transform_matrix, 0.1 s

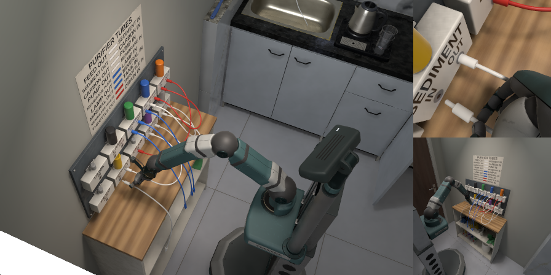R 690 143 890, 43 64 -64, 6 -73 -69, 0, tips 19 37 107, 19 52 109, 6 46 62. Base. Camera 115 889 2517, 18 -57 -80, -92 -38 6
matrix: 0.899 0.059 0.434 0.690 -0.260 -0.726 0.637 0.143 0.353 -0.685 -0.637 0.890; gripper: 0.000; thumb: 0.019 0.037 0.107; index: 0.019 0.052 0.109; middle: 0.006 0.046 0.062
base: 0.000 0.000 0.000

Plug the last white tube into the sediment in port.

thumb: 0.019 0.046 0.102; index: 0.021 0.043 0.103; middle: 0.006 0.046 0.063
